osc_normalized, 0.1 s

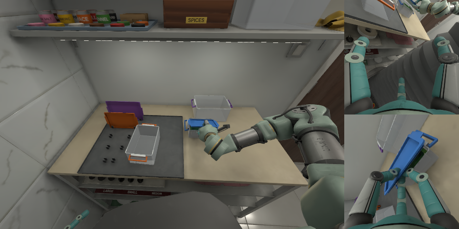R 542 -267 121, 85 -20 -49, -48 8 -87, 0, tips 0 -10 146, 4 4 147, -6 4 146. L 182 218 112, 52 -79 -32, -9 -43 90, 142, tips 0 82 147, 71 -41 147, -71 -41 147. Base. Camera 105 -14 640, 73 -12 -67, -17 -99 0

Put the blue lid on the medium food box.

[0.002, -0.001, -0.023, 0.000, 0.000, 0.000, 0.77, 0.000, 0.000, 0.000, 0.000, 0.000, 0.000, 0.000, 0.000, 0.000, 0.000, 0.000, 0.000, 0.000, 0.000, 0.000, -1.00, 0.000, 0.000, 0.000, 0.000, 0.000, 0.000, 0.000, 0.000, 0.000, 0.000, 0.000, 0.000]
